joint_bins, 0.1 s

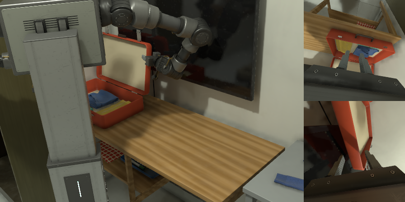R joints 27 70 -98 107 64 -5 66, 482 -417 1071, 97 24 -6, -22 96 16, 63. L joints 44 36 -82 128 -47 -53 88, 365 71 986, 33 -47 -82, 82 57 0, 30. Torso joints 939. Base. Camera -1388 -179 1727, 89 -11 -44, -16 -99 -7

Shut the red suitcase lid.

130 126 129 126 125 127 129 145 128 128 128 128 128 128 128 69 128 128 128 128
